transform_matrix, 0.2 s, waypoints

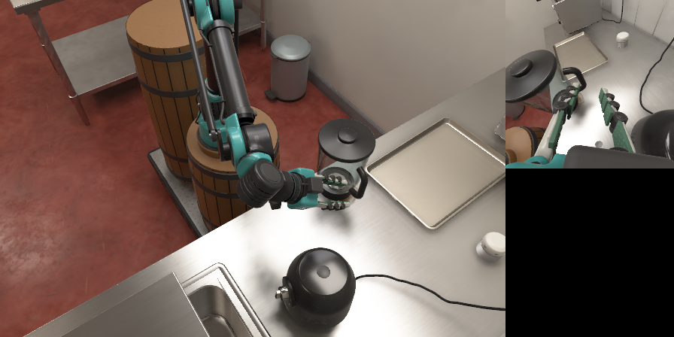R 814 -34 194, 16 79 -59, 81 -45 -38, 40. Camera 1171 -491 1010, -52 31 -79, 54 84 -2
matrix: 0.564 0.810 0.160 0.814 0.416 -0.445 0.793 -0.034 0.714 -0.381 -0.588 0.194; gripper: 0.040

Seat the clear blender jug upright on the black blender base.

matrix: 0.564 0.810 0.160 0.810 0.416 -0.445 0.793 -0.021 0.714 -0.381 -0.588 0.186
